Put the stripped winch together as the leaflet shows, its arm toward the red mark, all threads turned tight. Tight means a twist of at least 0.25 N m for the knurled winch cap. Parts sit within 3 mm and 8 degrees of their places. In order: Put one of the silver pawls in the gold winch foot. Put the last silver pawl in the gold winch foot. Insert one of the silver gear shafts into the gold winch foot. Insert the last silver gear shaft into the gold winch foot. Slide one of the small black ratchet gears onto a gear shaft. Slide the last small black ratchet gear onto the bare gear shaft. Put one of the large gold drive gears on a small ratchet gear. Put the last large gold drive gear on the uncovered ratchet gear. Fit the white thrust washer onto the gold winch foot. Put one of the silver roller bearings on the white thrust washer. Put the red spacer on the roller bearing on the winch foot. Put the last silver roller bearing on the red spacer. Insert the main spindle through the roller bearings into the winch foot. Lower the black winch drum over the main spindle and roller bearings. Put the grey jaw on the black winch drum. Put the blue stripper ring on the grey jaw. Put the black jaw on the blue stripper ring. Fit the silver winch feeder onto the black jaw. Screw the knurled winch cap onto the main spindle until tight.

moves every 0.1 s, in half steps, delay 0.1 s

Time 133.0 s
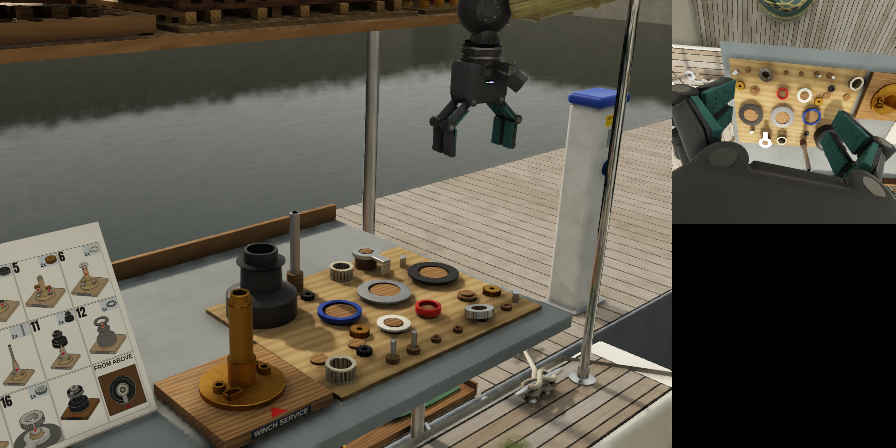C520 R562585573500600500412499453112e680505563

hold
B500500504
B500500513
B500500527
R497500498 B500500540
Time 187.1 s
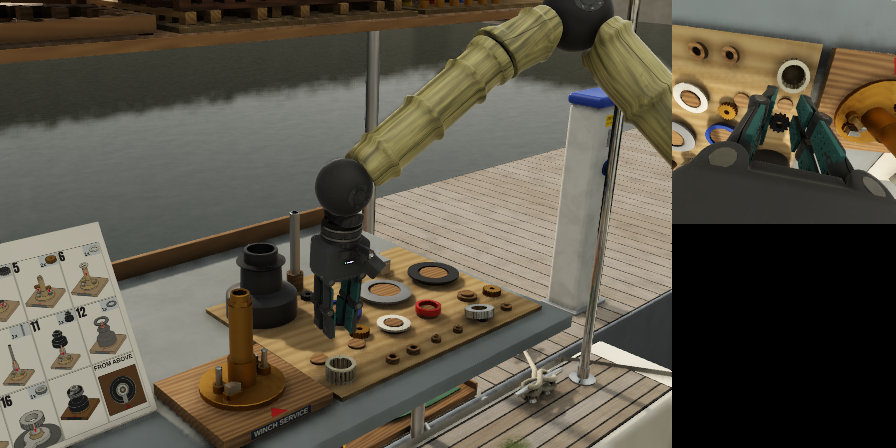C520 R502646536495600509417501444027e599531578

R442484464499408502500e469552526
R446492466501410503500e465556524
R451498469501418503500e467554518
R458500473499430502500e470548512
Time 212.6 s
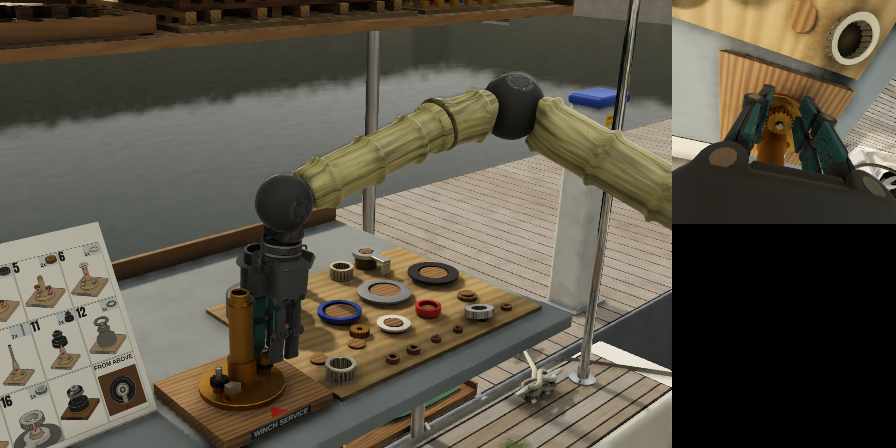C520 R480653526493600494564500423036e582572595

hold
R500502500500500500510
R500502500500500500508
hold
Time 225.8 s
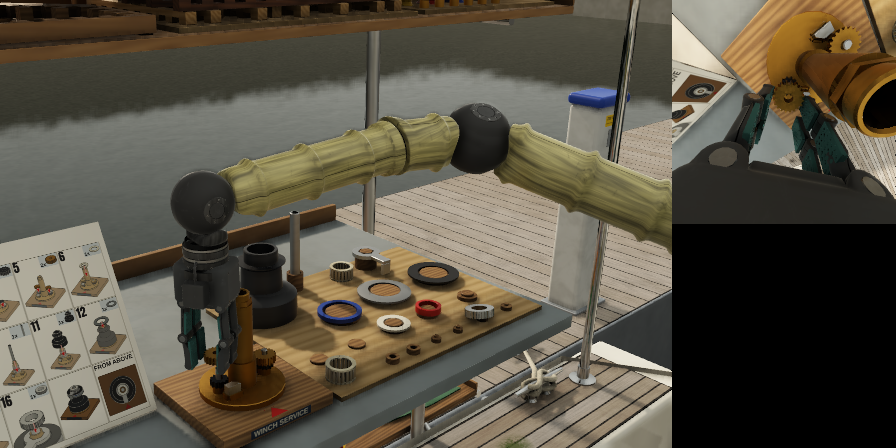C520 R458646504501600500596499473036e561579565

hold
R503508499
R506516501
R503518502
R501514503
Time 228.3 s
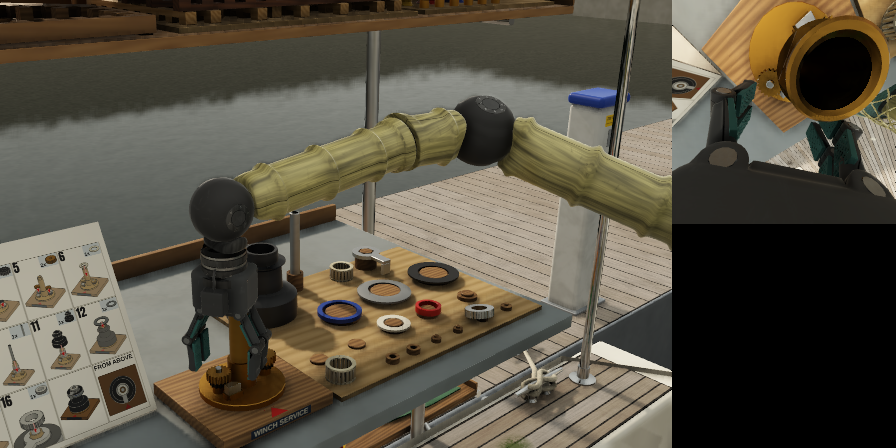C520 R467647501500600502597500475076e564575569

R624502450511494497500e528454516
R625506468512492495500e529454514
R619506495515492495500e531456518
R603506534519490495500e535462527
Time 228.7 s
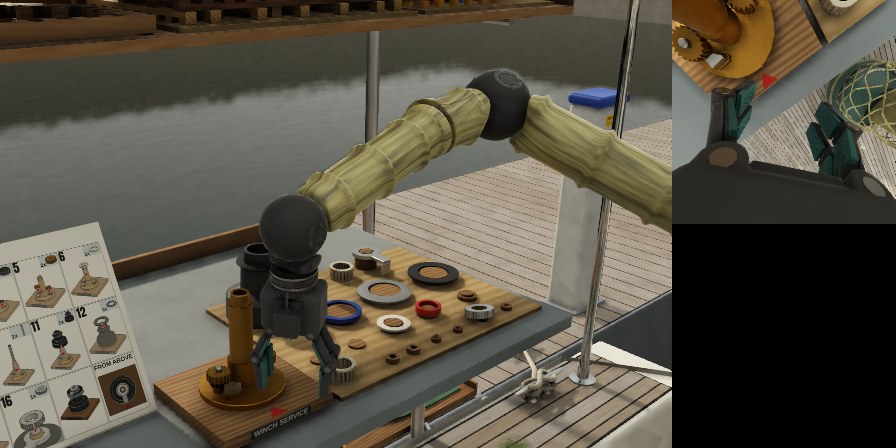C520 R493647491501599511598501479076e570565573

R584508570522488494500e541468538
R562508603523488492500e545474549
R545508626525488493500e549478554
R537508635525488496500e553480556
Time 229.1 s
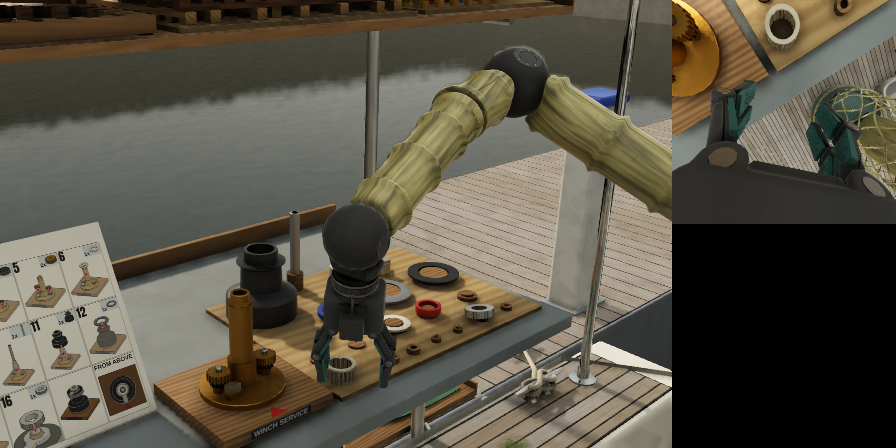C520 R512649505502597526599501488076e579558582

R536508637525488496500e556482555
R538508638525488496500e558482555
R537508639526488499500e561484554
R537508639526488499500e564484553
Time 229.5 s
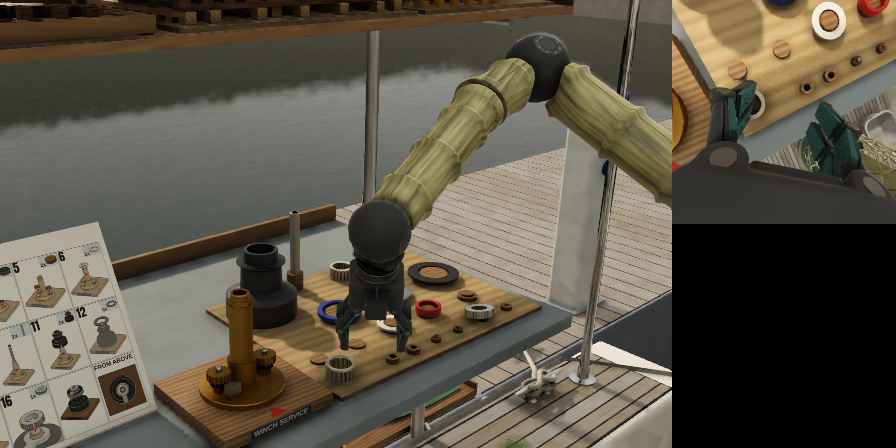C520 R520651534501590543600500497076e592554594

R537508635526488499500e563488551
R533506623523488500500e559492546
R528506607521490500500e551494539
R518510580515492502500e535500527
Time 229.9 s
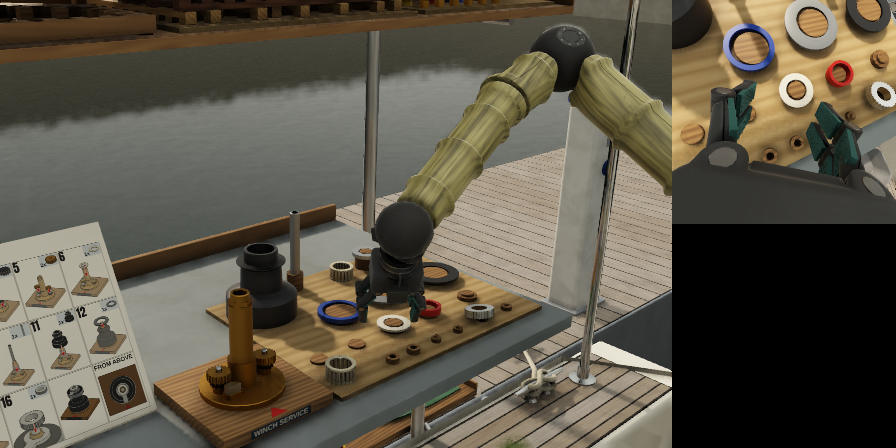C520 R528653562496582557600500506076e605552605

R512516551511496502500e519504518
R506520526507498500500e503508506
R501518510
R499512502
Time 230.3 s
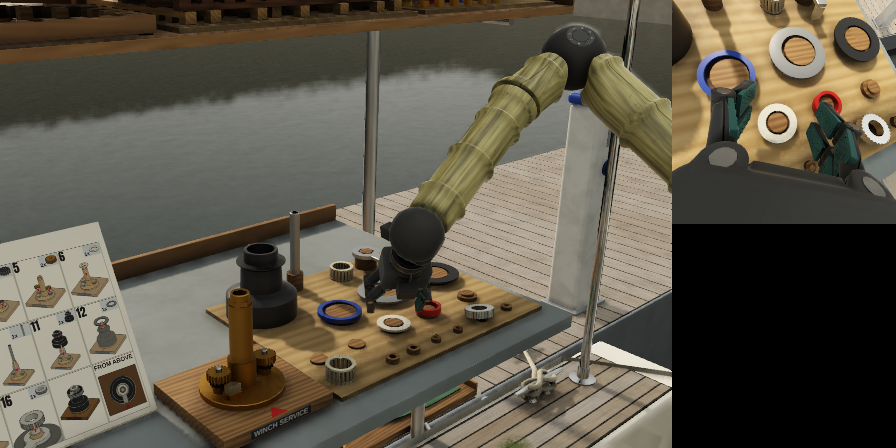C520 R531656574493577564599500510076e610552610

hold
hold
hold
R500506500
R500516500
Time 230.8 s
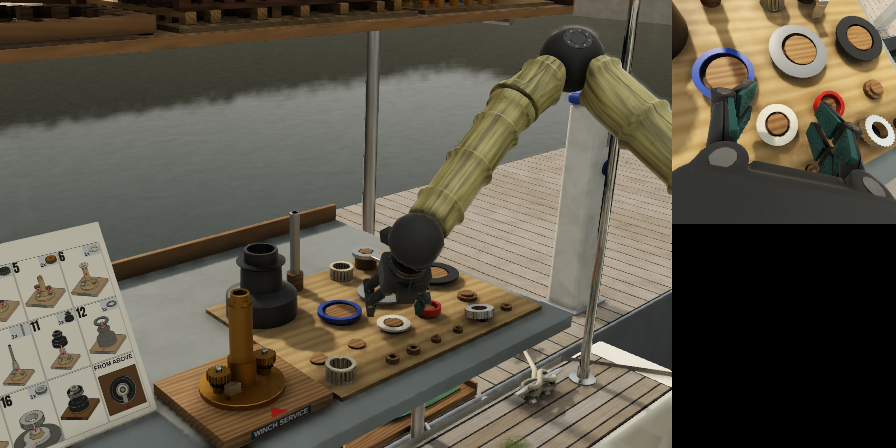C520 R531658575493577564599500510077e610553610

R500522500
R500522500
R500518500
R501512498e494510503
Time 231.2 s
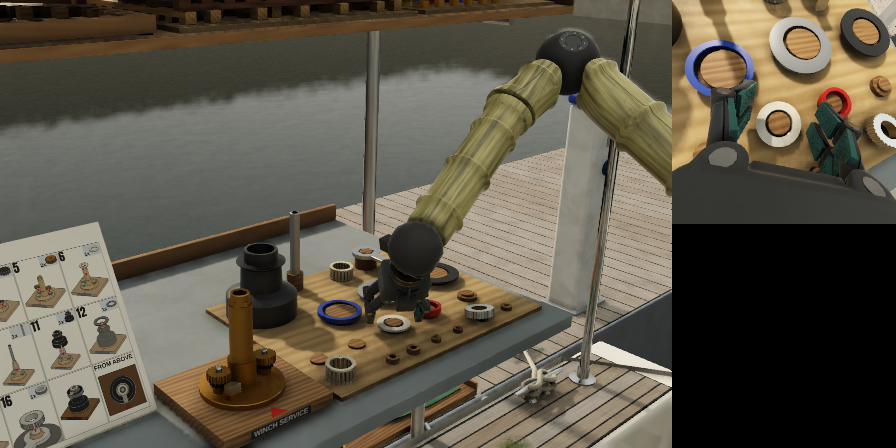C520 R531662575493577564599500510076e608554610

Re499510506
R502502501
hold
R500498500500500500481
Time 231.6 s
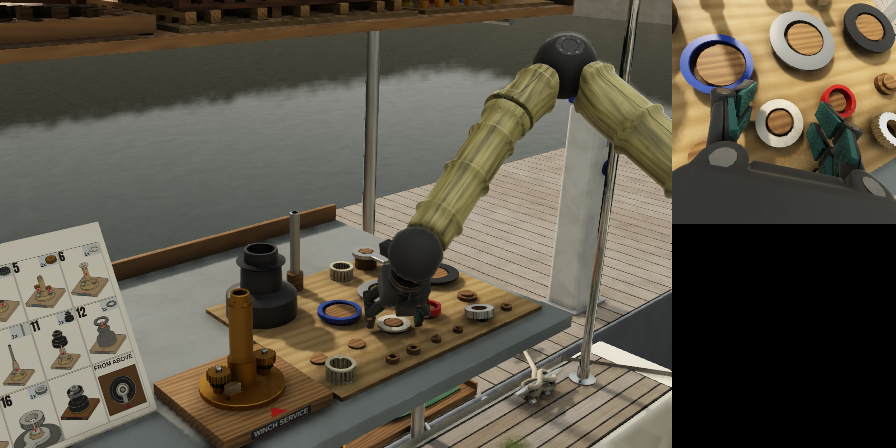C520 R531664575493577564599500511076e607556610

hold
hold
hold
hold
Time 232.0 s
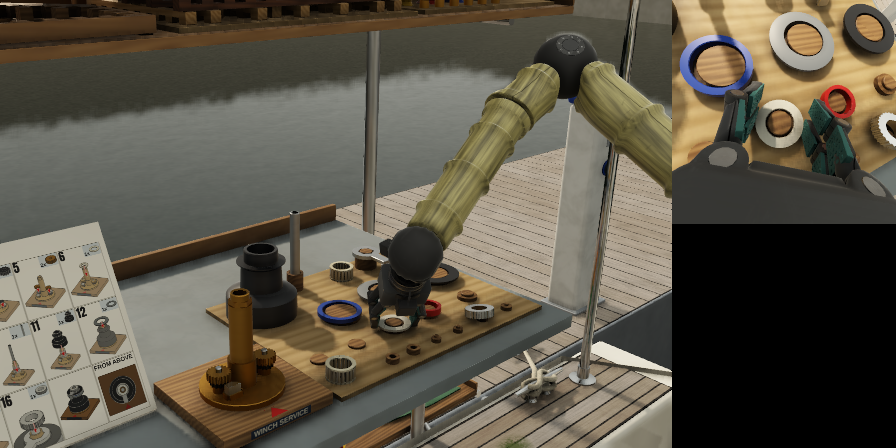C520 R531663575493577564599500511060e607556610

R500500500500500500496
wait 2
R501488498
R499474497
R492462493500496500500
R485456486500490500500e510480494
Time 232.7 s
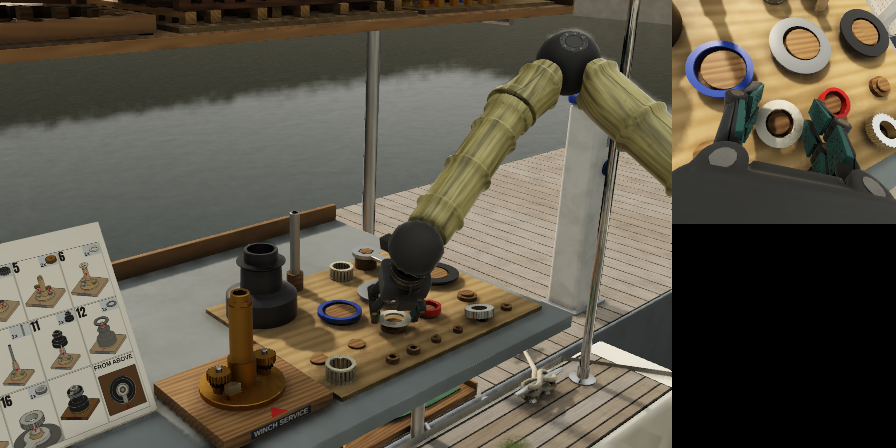C520 R531660575493577564599500511060e608554610

R469452470500480500500e504480489
R450450455500468500500e495478481
R431442436502454501500e492476474
R419434425502446501500e492476474
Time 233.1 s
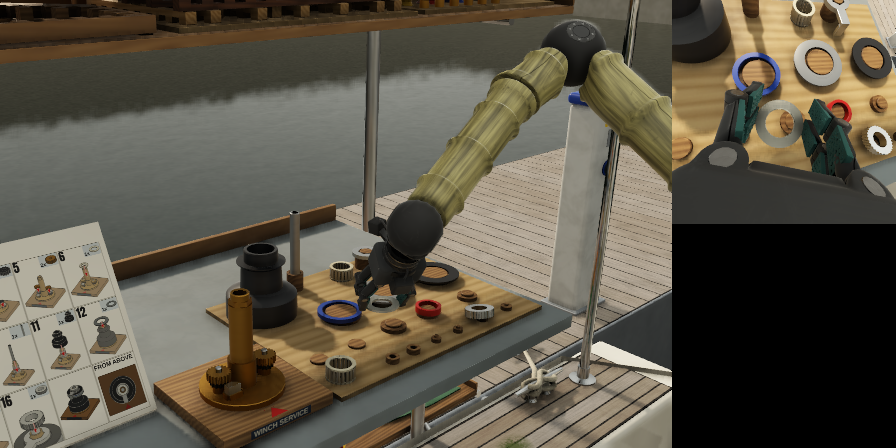C520 R523649567481577561596500529060e609550607

R415430420500444500500e492480477
R412428421497442501500e495482481
R412428421499442502500e495488485
R415428420499442502500e493494489
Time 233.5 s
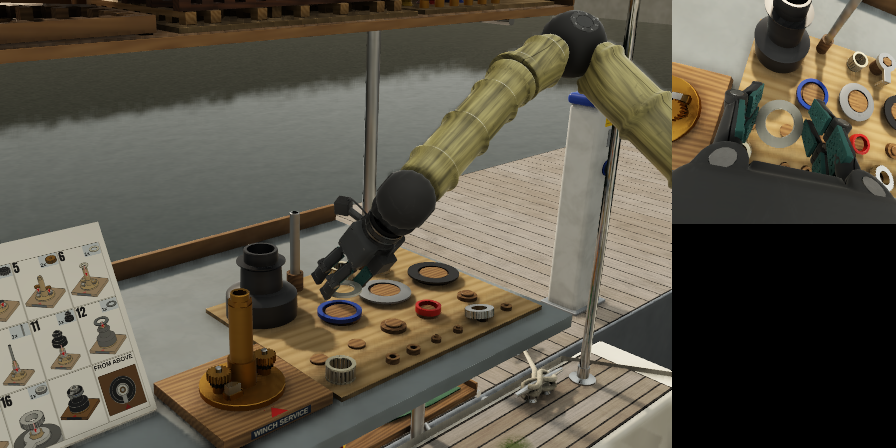C520 R504634550458577549575499566060e607545601

R414428417499442502500e488500489
R412430416499440502500e483506490
R412438416499440502500e476514490
R414450422499440502500e467524493
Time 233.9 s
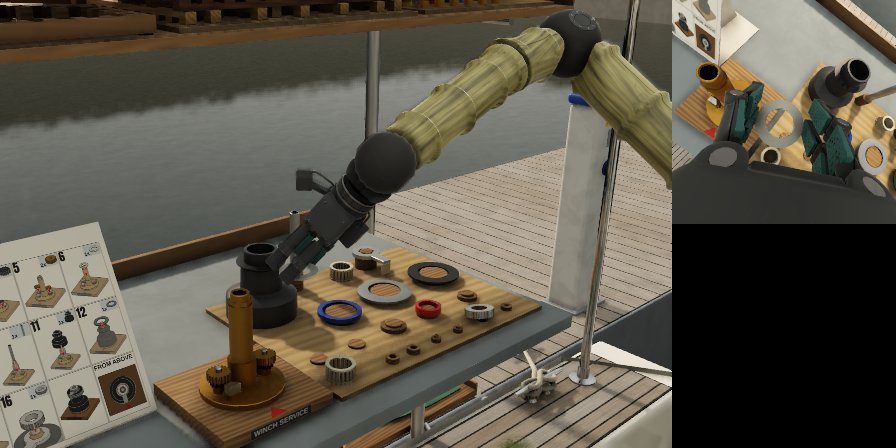C520 R485619533442577527541499591060e604544598

R421472429499446502500e462534494
R433490440499456502500e462536494
R452504456499468502500e468534495
R469512470499478502500
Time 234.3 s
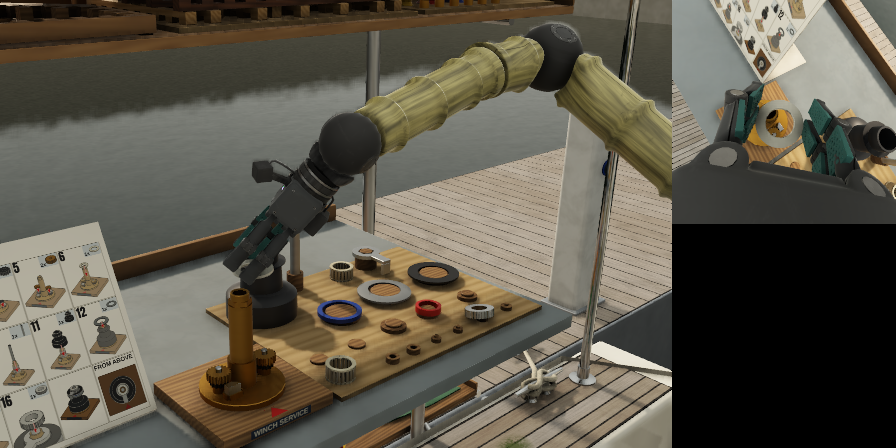C520 R470614518436577505506499600060e596550595

R486518485499488502500
R494518494
R499512497
hold
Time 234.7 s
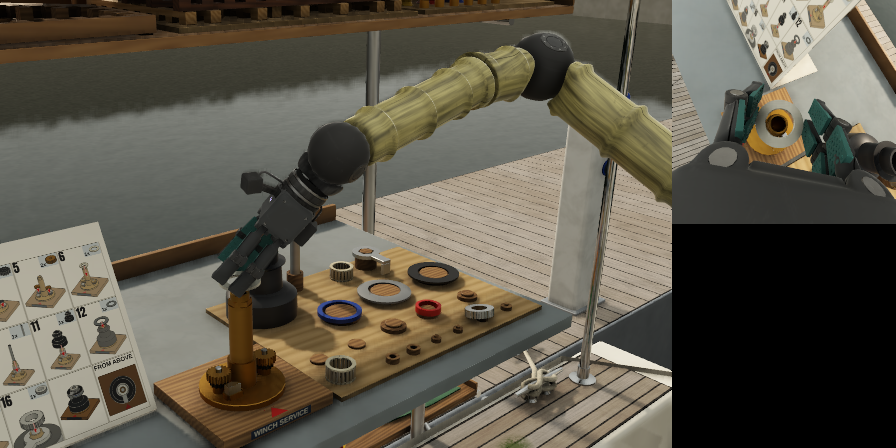C520 R467617515435576499498499600060e592554595

hold
hold
R501510503497498501500
R498520503496498500500
R498528503496500500500
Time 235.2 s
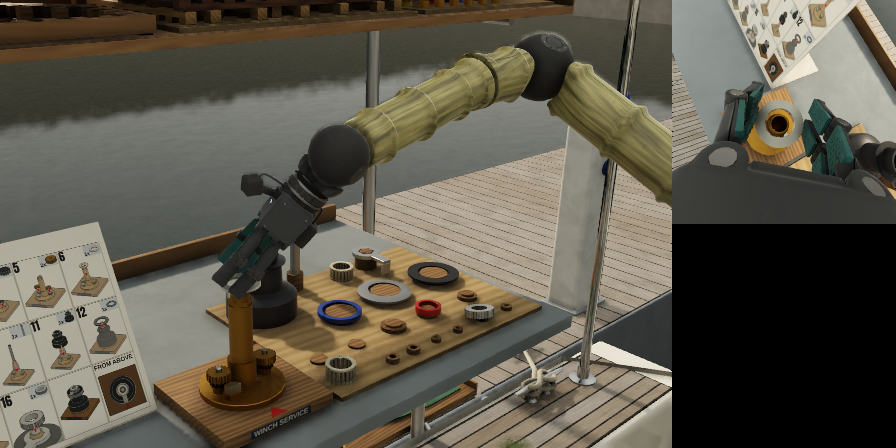C520 R467618515435576499498500600060e592554595

R499532502e492520509
R501528498
R500520500
R501520498
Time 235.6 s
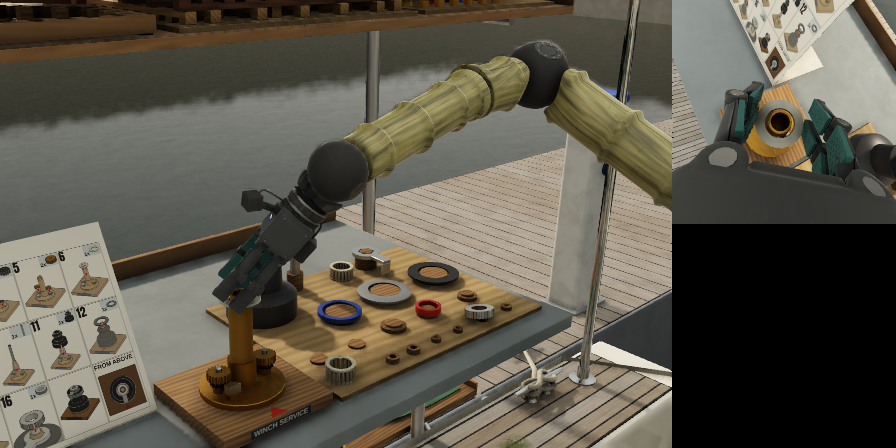C520 R467625516435576497498502600060e591558597

R501530498
R500550500e489522503
R498560499e487530506
R500562500e485530505
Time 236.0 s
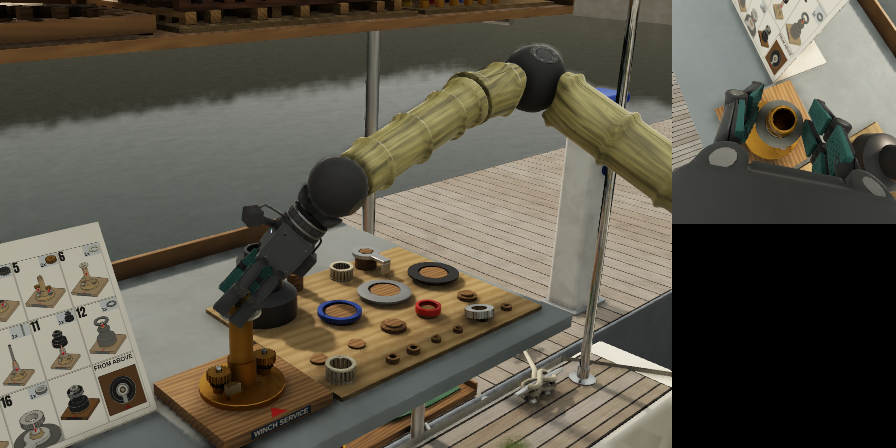C520 R467631516436576497498502600060e589560597

R500558500e486526504
R500552500
R500542500
R500526500
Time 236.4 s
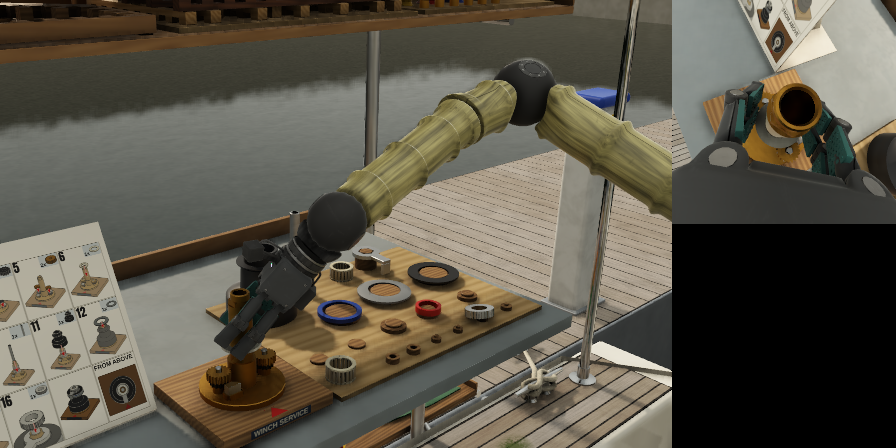C520 R467644516435576497498502600061e586566598

R501516498
hold
R500502500
R500500500
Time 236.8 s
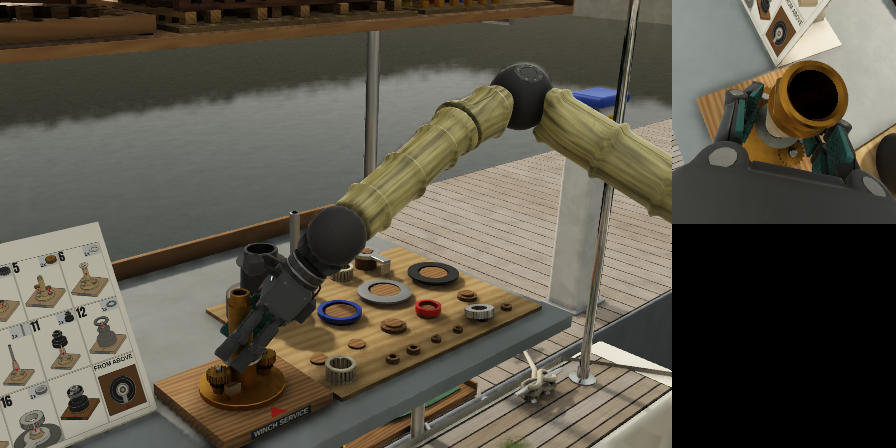C520 R467648516435576497498502600060e585568598

hold
R500500500500498500510
R500500500500498500509
R500498500500500500500
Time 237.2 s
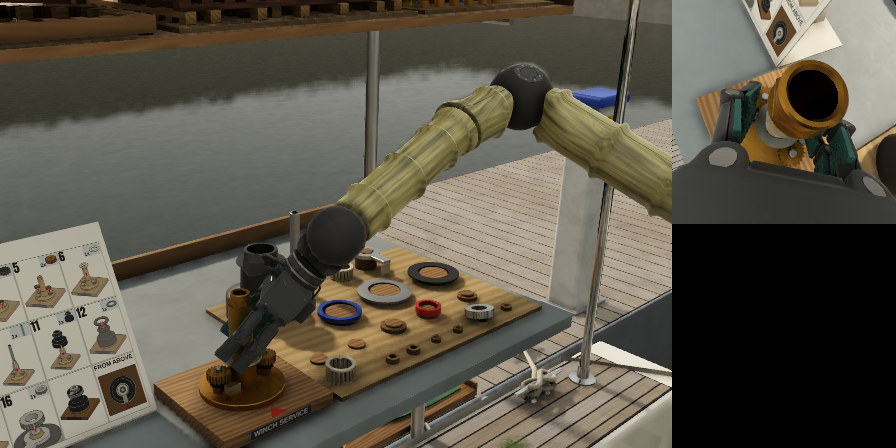C520 R466648516436576497497502600071e585568598

hold
hold
R501500498
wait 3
R500486500e503500502
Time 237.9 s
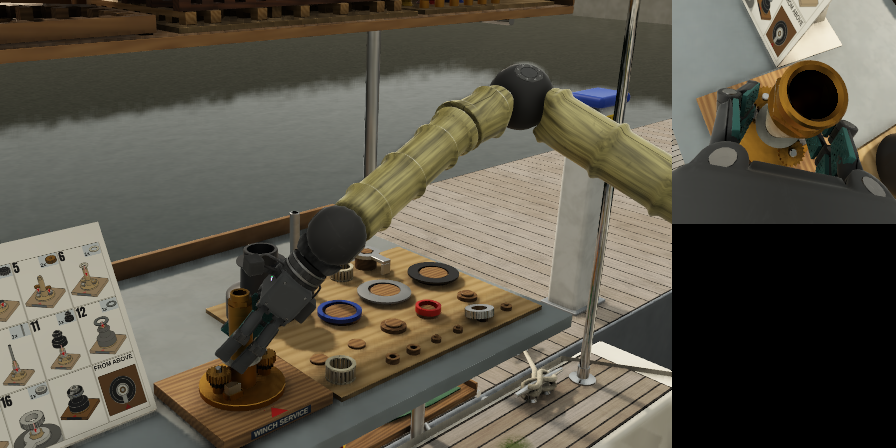C520 R467648516436576497497502600070e585568598

R500466500e508490502
R503436499500502500500e514472499
R508412498499504497500e520456493
R524410495501510491500e522448485
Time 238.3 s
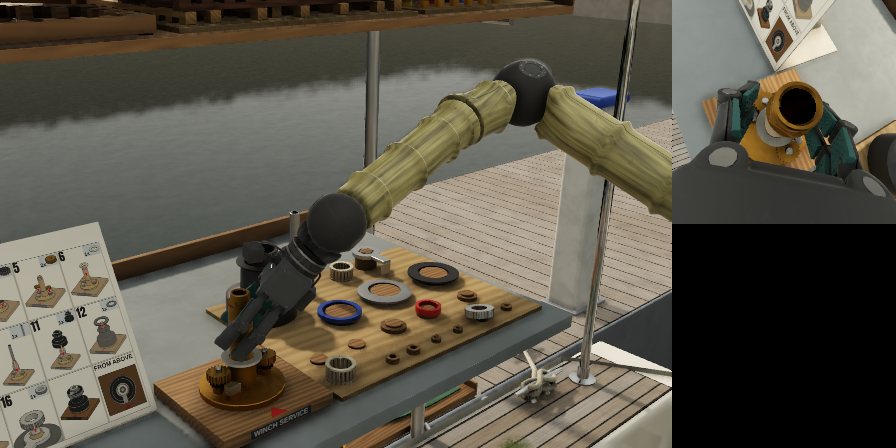C520 R467641516436576497498502600070e587565598

R541424494499518481497e519446479
R566452490498530471500e514446471
R587480490496542463500e508454470
R597514501492548458500e504474481
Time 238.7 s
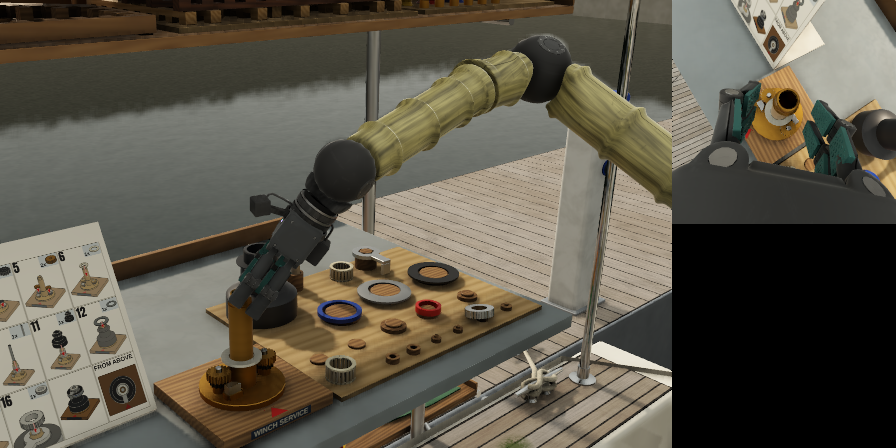C520 R475625515446584504512503599067e592554594

R594542518487550455500e501496498
R583572541484550456500e500524523
R567592555484546460500e502546540
R554594559482540467500e504556549
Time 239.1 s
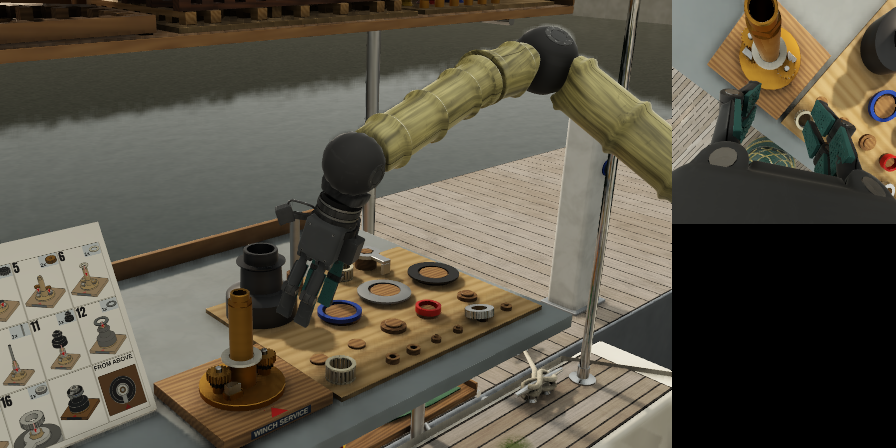C520 R495633518476597510547502588067e593552594

R545584554483532474500e509554549
R533568538488524481500e507544539
R521554524493516489500
R509536512497508494500
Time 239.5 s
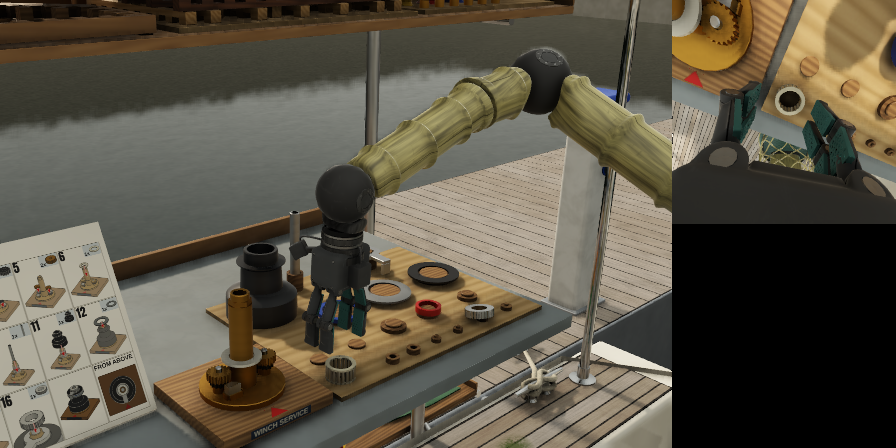C520 R505650529497600502567501574067e595563604

R504522505
R502510501
hold
hold
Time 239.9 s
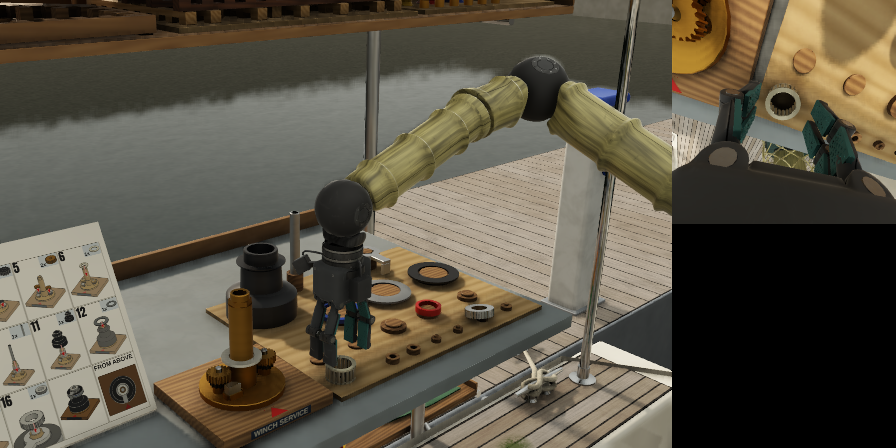C520 R506656531500600500570500572067e594566606

R499510497
R499520497
R501526498
R501526498
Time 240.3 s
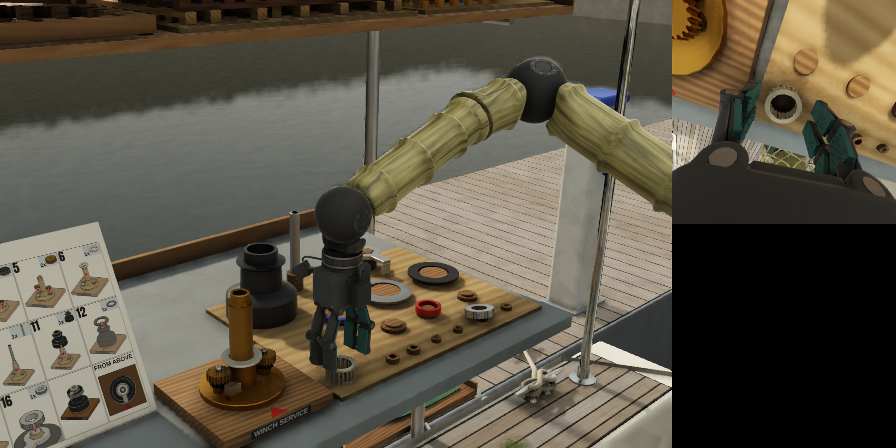C520 R506659531500600500570500572067e594566605

R502522497
R499516497e495514504
Re499512506
hold
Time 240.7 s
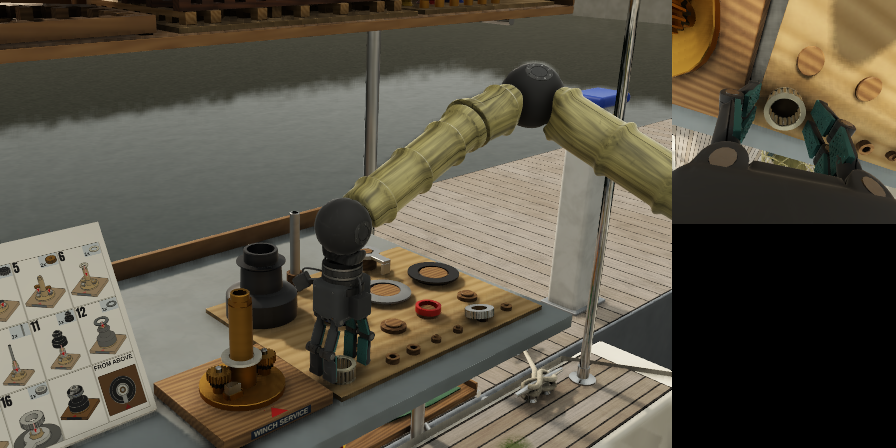C520 R506663530500600500570500572067e592568605

R502500501
R502500501500500500478
R500500500
hold
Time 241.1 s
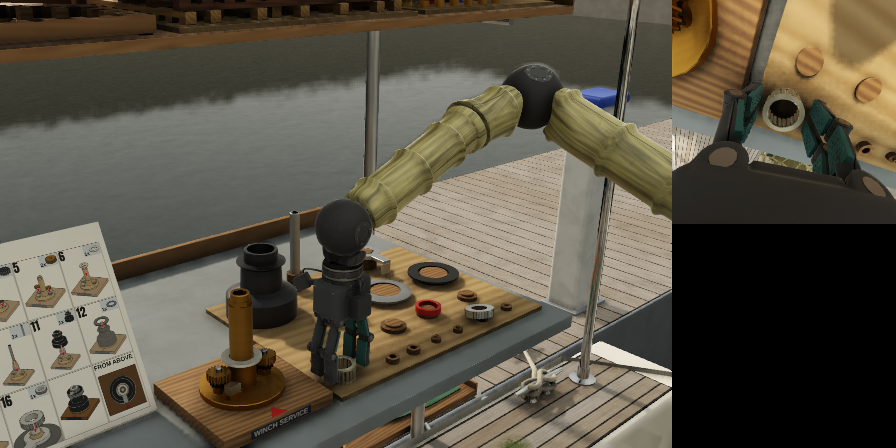C520 R506663531500600500570500572053e592569606

hold
hold
R501498498500500500495
hold
hold
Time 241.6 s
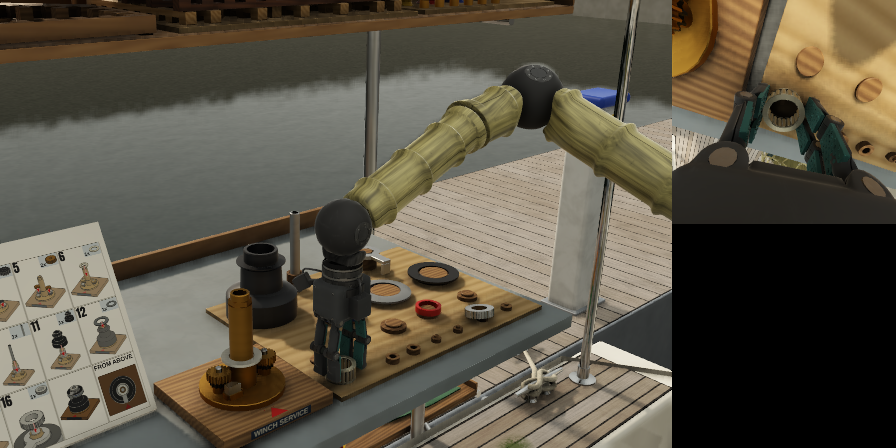C520 R506663530500600500570500572048e592569606

R500500500
R500498500
R498484499
R497466498
R485442494
R472422488500502500500e498474480
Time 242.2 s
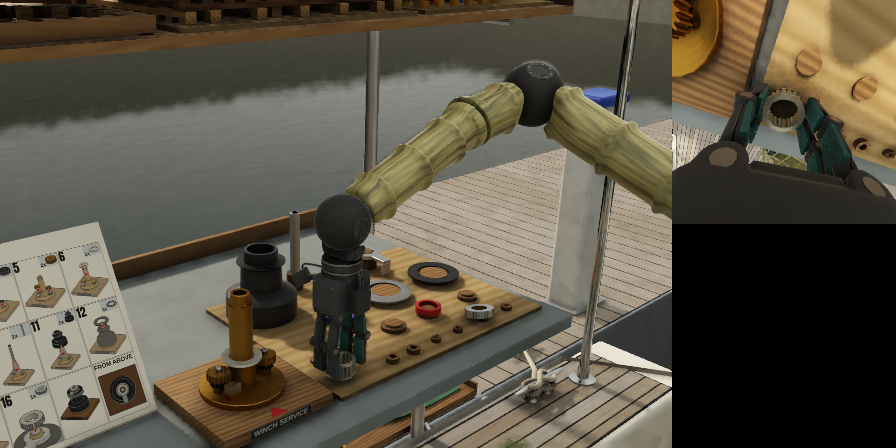C520 R506660530500600500570500572048e593567605

R455402481500504500500e489470468
R443390478500504500500e481466457
R436382474500504500500e476462446
R435382472500504500500e473464443
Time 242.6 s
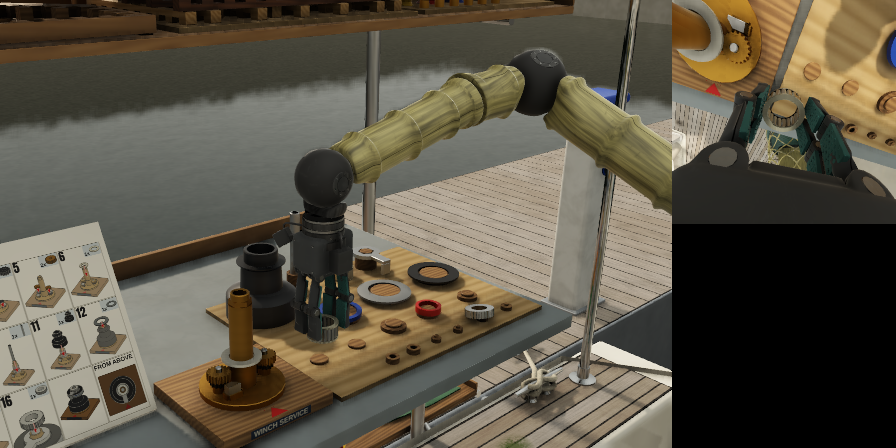C520 R497640527500600500571500570048e591561599

R436392474500504500500e472468440
R436404474501504503500e470474436
R431434471501504503500e460490433
R425466470500504500500e451506432
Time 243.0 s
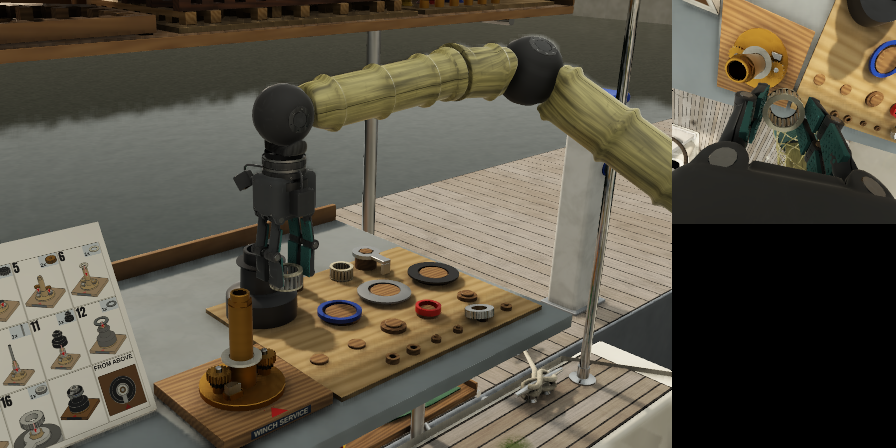C520 R483616522500600499573500568048e585554586

R434496473500506500500e454514443
R451512481
R476516490
R491518495
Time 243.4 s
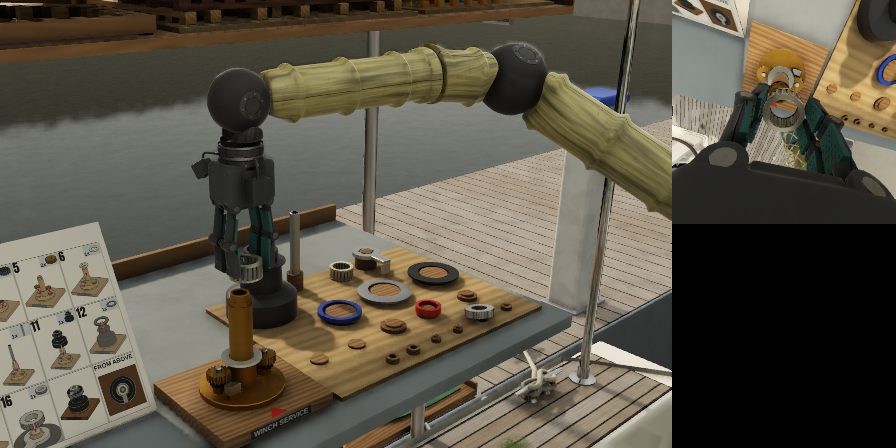C520 R469613516501600500576500566048e575556573

hold
hold
R502500501
hold
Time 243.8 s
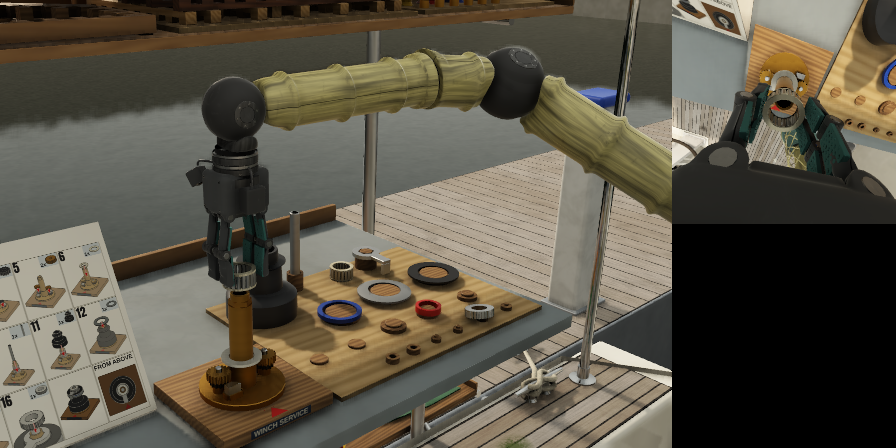C520 R468615516500600500576500566048e574557572

R502500501
hold
R502498501
hold
hold
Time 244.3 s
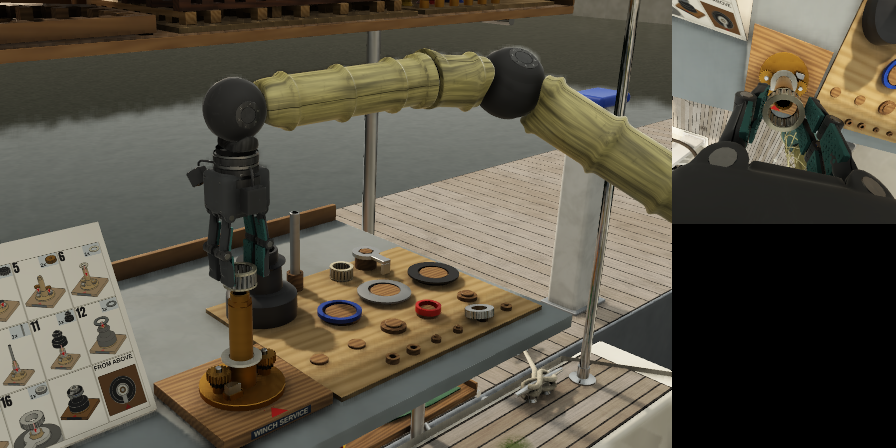C520 R468616516500600500575500566048e574557573

R500500500
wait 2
R500510500
R498524499
R498532499
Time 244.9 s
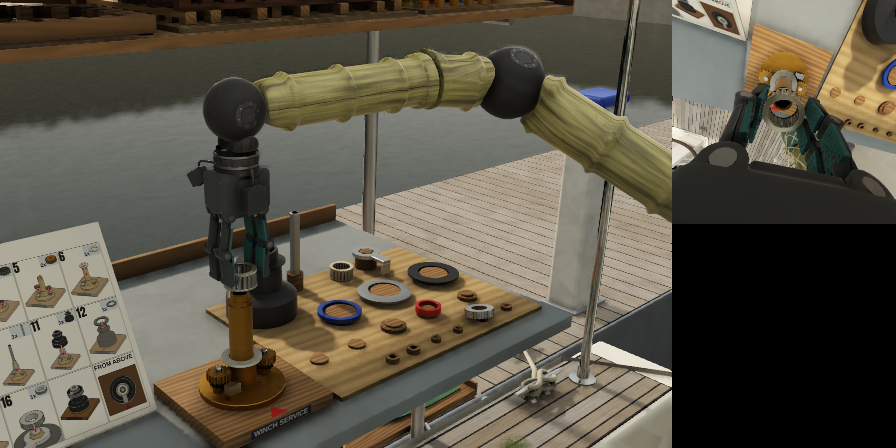C520 R468616516500600500575500566048e574558573

R498532499
R500524500
R501520498e495512504
R501532498e493518508
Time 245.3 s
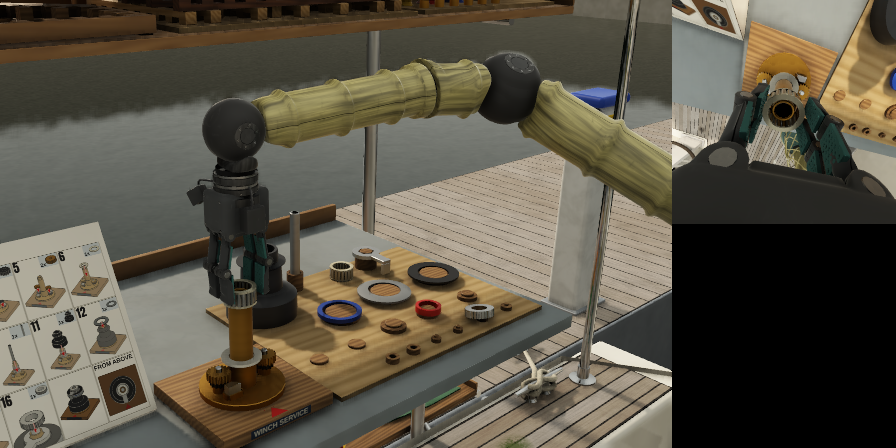C520 R468623516500600500576500566048e573560574

R500550500e492524509
R500562500e491526508
R500564500e491526508
R500560500e492524507
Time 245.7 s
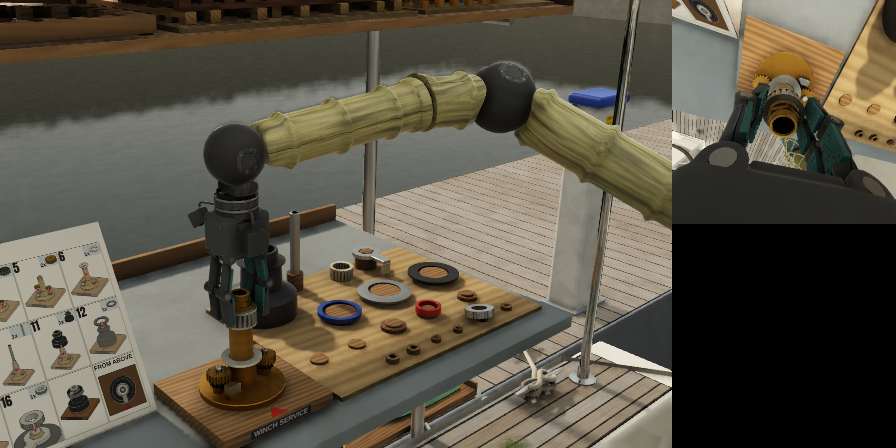C520 R468633516500600500576500566048e572565575

R500552500e493522505
R500534500e495514504
R501518498e496508502
Re497504501
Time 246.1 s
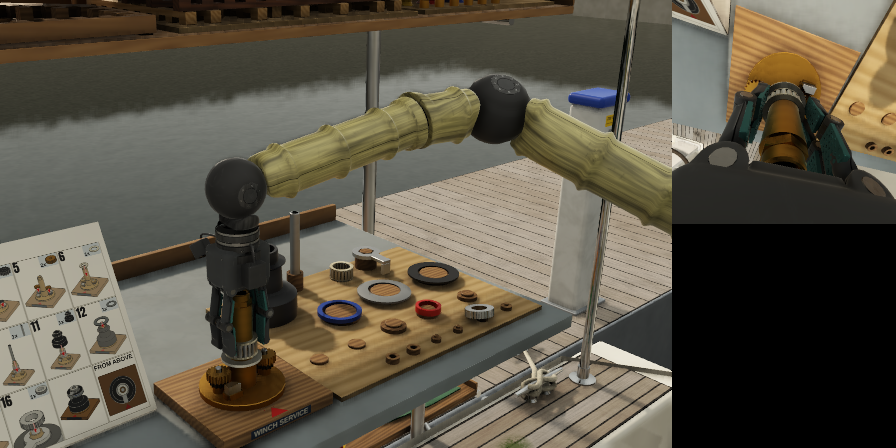C520 R468644516500600500575500566048e570569577

R500502500
hold
hold
R501500498500500500510
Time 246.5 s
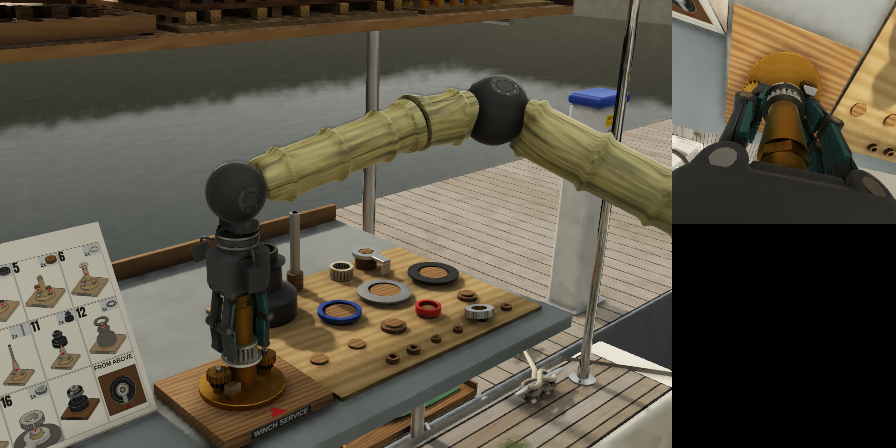C520 R468645516500600500576500566048e570570577

R501500498500500500508
hold
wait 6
R498498499
hold
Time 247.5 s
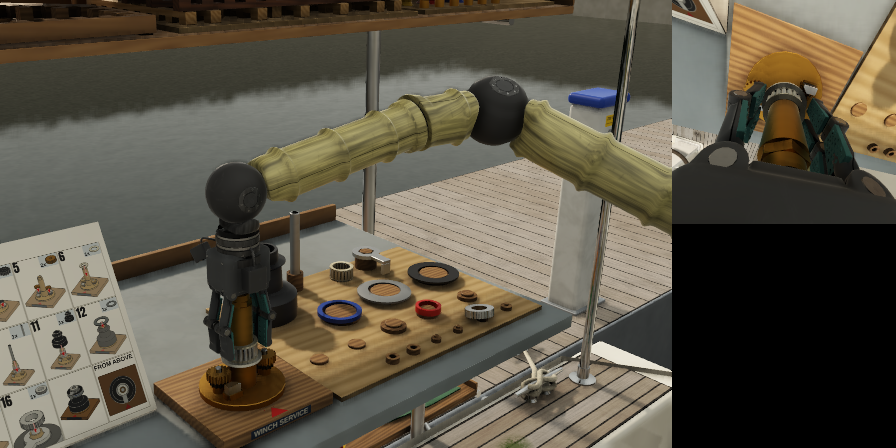C520 R468645516500600500576500566056e570570577

hold
hold
R502484501
R502466501
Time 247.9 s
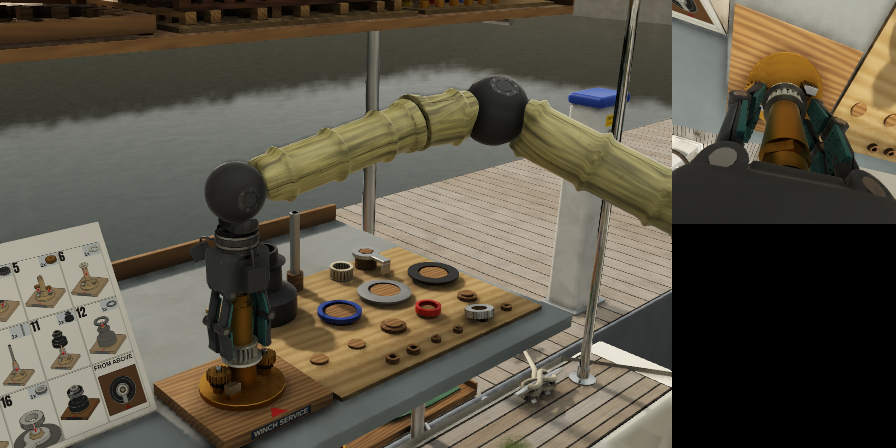C520 R468645516500600500576500566056e570570576

R501434498
R501412498e511466488
R505398503e516462493
R514404513500500500508e522460501
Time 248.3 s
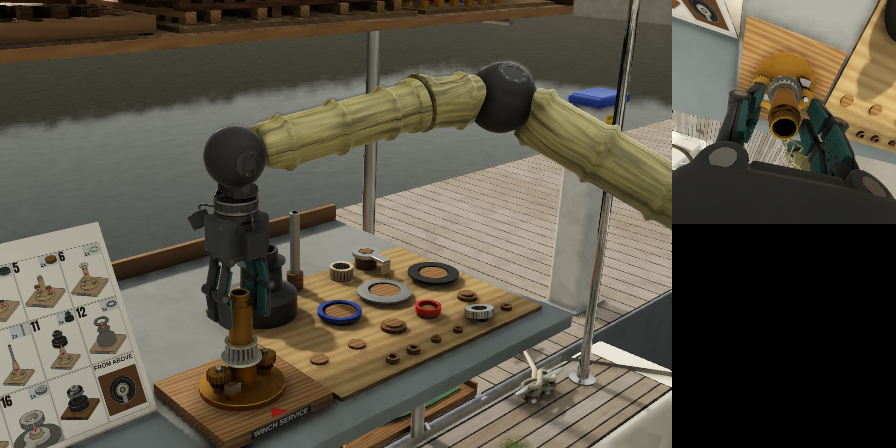C520 R468630516500600500575500566056e572564575

R529424526e533462519
R548456542e544472544
R567494560e556484572
R581524575e568492590
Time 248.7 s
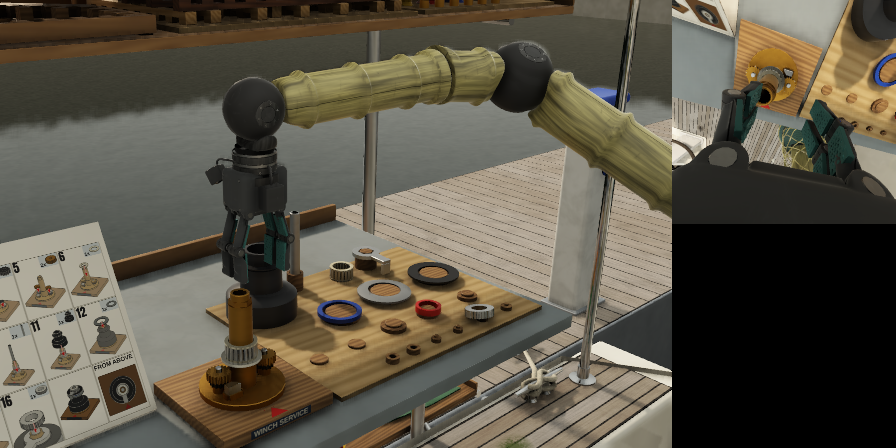C520 R476616522499600500575501566064e579556580

R592544584501500498500e577502598
R597548584e583508597
R597550584e585514593
R596550586e589516589
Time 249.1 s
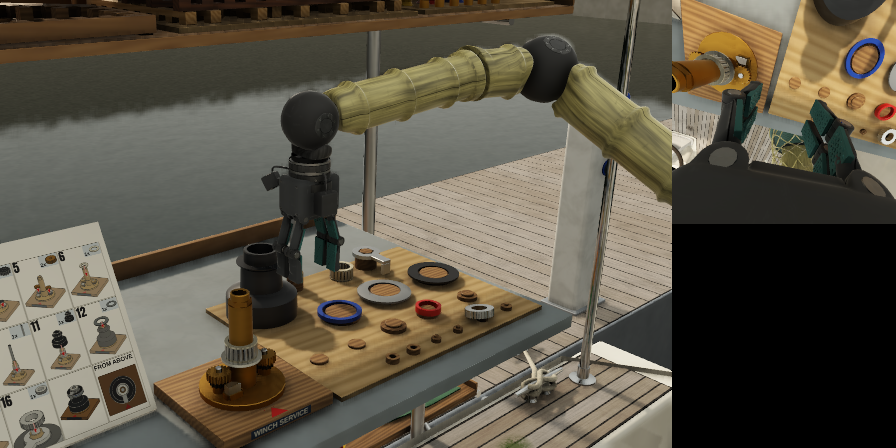C520 R496625540499600500575501566064e596556600

R596552586e592520584
R596550586e594524578
R596550586e596528574
R594550585e599532569
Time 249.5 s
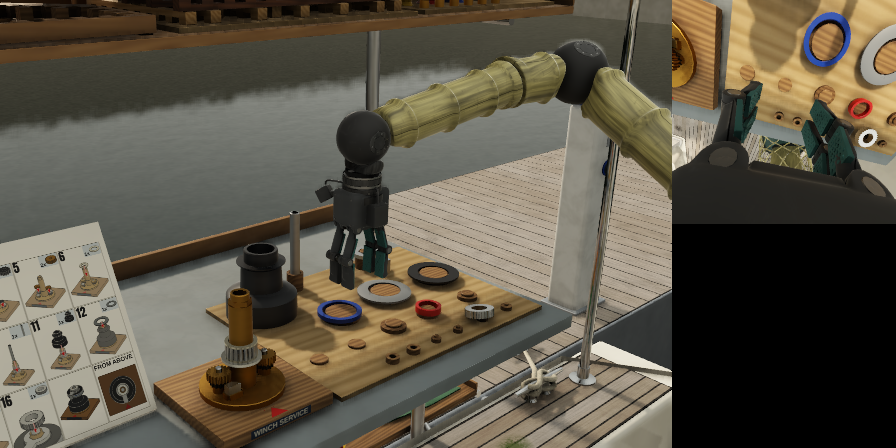C520 R516636559499600500575501566064e616560618

R594552585500502500500e602534564
R595550583e605538559
R591546578501500498500e600540551
R582544571e591538542
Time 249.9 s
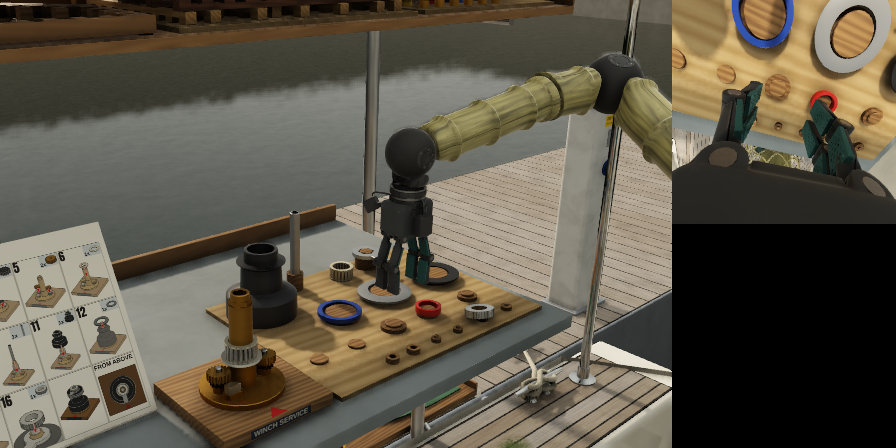C520 R537647577499600500576501565064e638567633

R559538553e569532529
R540534535
R518528517
R505520503
